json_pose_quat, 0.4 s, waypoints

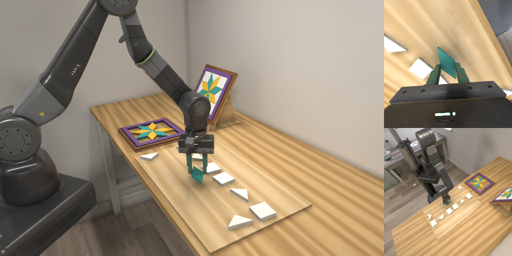R 389 -361 59, 0 0 -100, -29 96 0, 37. Base. Camera -387 -709 584, 83 39 -40, 41 -91 -4
{"arm": {"position": [0.389, -0.361, 0.059], "rotation": [0.001, 0.146, -0.989, 0.000], "gripper": 0.037}, "base": [0.000, 0.000, 0.000]}

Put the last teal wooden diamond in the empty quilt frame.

{"arm": {"position": [0.496, -0.258, 0.080], "rotation": [0.000, 0.004, -1.000, -0.001], "gripper": 0.027}}
